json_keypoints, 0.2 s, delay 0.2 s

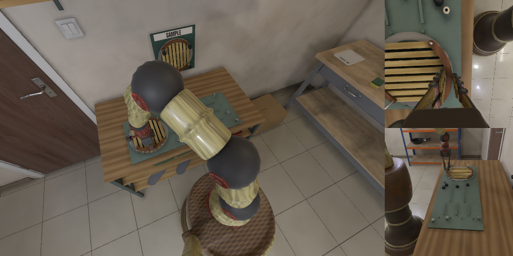R 490 228 63, 1 0 -100, -100 2 -1, 19. Camera 38 167 938, 46 -21 -86, -41 -91 0
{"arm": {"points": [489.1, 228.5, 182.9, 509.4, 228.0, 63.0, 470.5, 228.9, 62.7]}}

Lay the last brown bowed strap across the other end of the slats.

{"arm": {"points": [489.0, 228.2, 160.9, 504.8, 227.9, 41.1, 475.6, 228.6, 40.8]}}
